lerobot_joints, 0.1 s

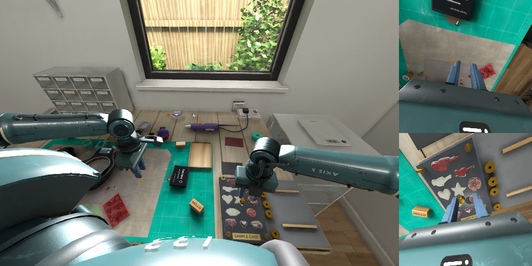R joints 87 13 -105 99 -95 76 70, 388 4 77, -1 -1 -100, 29 -96 1, 34. L joints 73 95 -88 133 81 -79 -28, 278 370 113, -2 1 -100, -92 -38 2, 24. Torso joints 460. Base. Head 28 40. Camera 104 40 548, 68 35 -64, 46 -89 0
{"right_j1.pos": 87.0, "right_j2.pos": 13.5, "right_j3.pos": -105.0, "right_j4.pos": 99.4, "right_j5.pos": -95.2, "right_j6.pos": 75.5, "right_j7.pos": 70.4, "right_grip.pos": 31, "left_j1.pos": 73.0, "left_j2.pos": 94.8, "left_j3.pos": -88.4, "left_j4.pos": 133.4, "left_j5.pos": 80.9, "left_j6.pos": -79.1, "left_j7.pos": -28.0, "left_grip.pos": 22, "t1.pos": 459.9, "forward.pos": 0.0, "left.pos": 0.0, "turn_left.pos": 0.0, "pan.pos": 27.6, "tilt.pos": 40.0}

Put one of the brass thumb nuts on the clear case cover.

{"right_j1.pos": 86.9, "right_j2.pos": 16.3, "right_j3.pos": -104.3, "right_j4.pos": 96.8, "right_j5.pos": -94.7, "right_j6.pos": 76.2, "right_j7.pos": 82.3, "right_grip.pos": 31, "left_j1.pos": 72.8, "left_j2.pos": 95.2, "left_j3.pos": -88.4, "left_j4.pos": 133.3, "left_j5.pos": 80.9, "left_j6.pos": -79.0, "left_j7.pos": -28.5, "left_grip.pos": 22, "t1.pos": 459.9, "forward.pos": 0.0, "left.pos": 0.0, "turn_left.pos": 0.0, "pan.pos": 27.4, "tilt.pos": 40.0}
